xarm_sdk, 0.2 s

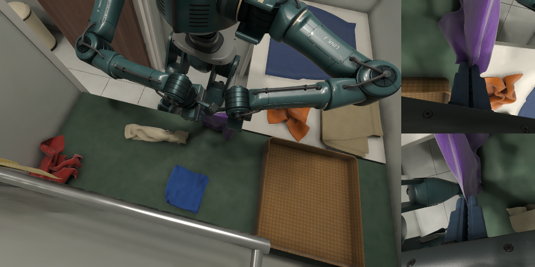R 278 171 927, -30 25 -92, 94 26 -24, 3. L 244 297 928, -29 12 -95, -93 -25 25, 2. Base. Camera 571 290 1530, -33 -13 -93, -48 88 5
right.set_servo_cartesian([278.2, 170.7, 927.2, -165.4, -18.2, 100.8])
right.set_gripper_position(23)
left.set_servo_cartesian([243.7, 296.7, 928.2, 165.1, 10.7, -77.9])
left.set_gripper_position(13)
base.move(0.0, 0.0, 0.0)

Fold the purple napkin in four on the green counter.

right.set_servo_cartesian([283.8, 171.1, 910.0, -164.0, -19.3, 100.3])
right.set_gripper_position(44)
left.set_servo_cartesian([248.8, 298.0, 911.1, 164.2, 12.0, -78.6])
left.set_gripper_position(0)
base.move(0.0, 0.1, 0.0)
